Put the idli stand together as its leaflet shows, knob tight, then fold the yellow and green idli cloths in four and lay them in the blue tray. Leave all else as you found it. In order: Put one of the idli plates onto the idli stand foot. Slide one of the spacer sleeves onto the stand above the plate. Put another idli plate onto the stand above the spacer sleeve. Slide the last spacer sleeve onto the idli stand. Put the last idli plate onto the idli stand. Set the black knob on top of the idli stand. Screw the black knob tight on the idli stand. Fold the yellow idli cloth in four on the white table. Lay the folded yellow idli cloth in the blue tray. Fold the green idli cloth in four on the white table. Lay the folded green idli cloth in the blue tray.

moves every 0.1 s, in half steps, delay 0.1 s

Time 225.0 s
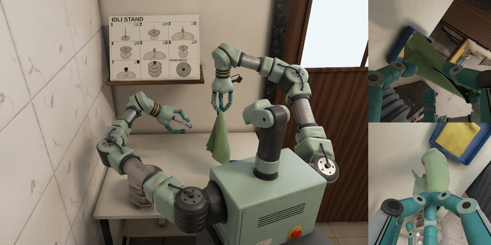C531 R540652533501600500501500400000t500494647i506503645m491507648e604611511 L501673534581557515512459590039t500527647i524486646m476486647e438652457

hold
hold
hold
hold
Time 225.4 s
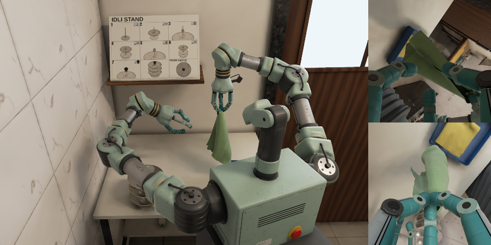C531 R540652533501600500501500400000t500494647i506503645m491507648e604611511 L501673534581557515512459590039t500527647i524486646m476486647e438652457

hold
hold
hold
hold
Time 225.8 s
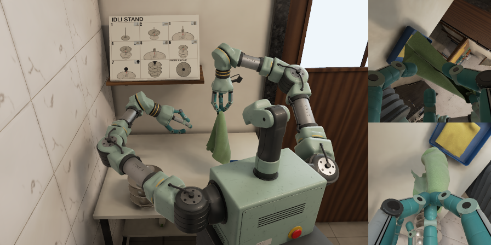C531 R540652533501600500501500400000t500494647i506503645m491507648e604611511 L501673534581557515512459590039t500527647i524486646m476486647e438652457

hold
hold
hold
hold
hold
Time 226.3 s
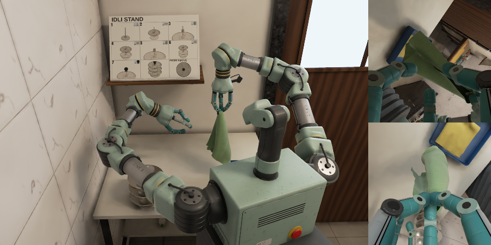C531 R540652533501600500501500400000t500494647i506503645m491507648e604611511 L501673534581557515512459590039t500527647i524486646m476486647e438652457

hold
hold
hold
hold
hold
